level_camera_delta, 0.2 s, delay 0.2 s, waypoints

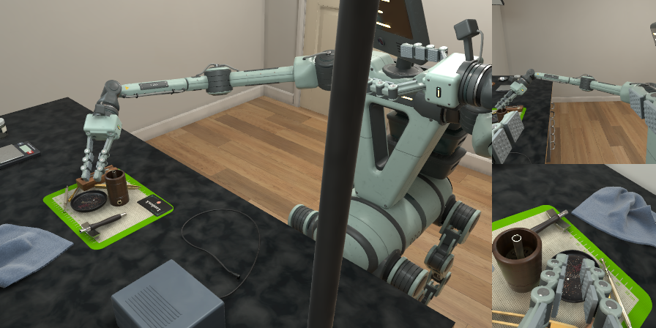R -392 571 924, -6 56 -83, -100 0 7, 17. L 241 241 755, -62 7 78, 75 -25 62, 116. Camera 644, 0 51 86, 100 1 0

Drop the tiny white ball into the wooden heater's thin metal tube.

R500532496493500500500 L500500500
